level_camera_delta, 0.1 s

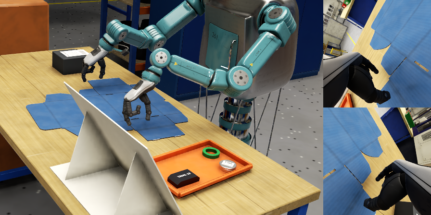R -217 719 1900, -2 96 26, -88 11 -47, 36, tips 15 12 124, 16 82 125, 6 44 74. L -14 719 1534, 22 96 -15, 88 -13 46, 36, tips 15 -12 124, 15 -82 126, 6 -44 74. Base. Camera 765, 4 40 92, 100 -9 0

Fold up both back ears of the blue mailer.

R500501500500500500499t500500500i500500500m500500499 L495501497499500501500t500500500i500500500m500500499 B500500500
